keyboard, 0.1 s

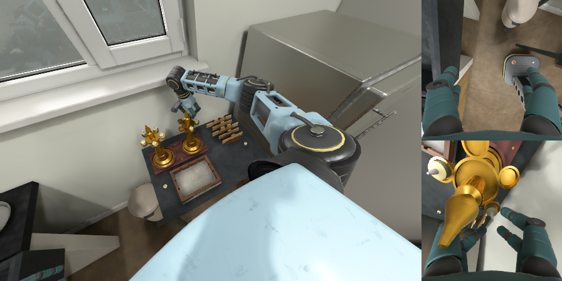R -102 522 547, 12 98 17, -83 0 56, 28, tips 19 -22 131, 19 22 131, -19 17 130, -19 -17 129. L -482 554 -131, 0 100 0, 73 0 68, 112, tips 19 66 131, 19 -66 131, -19 -66 131, -19 66 131. Base. Head -43 55. Camera 764, 0 82 57, 100 0 0

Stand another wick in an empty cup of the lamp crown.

R> middle 0 1 1 ring 0 -1 1
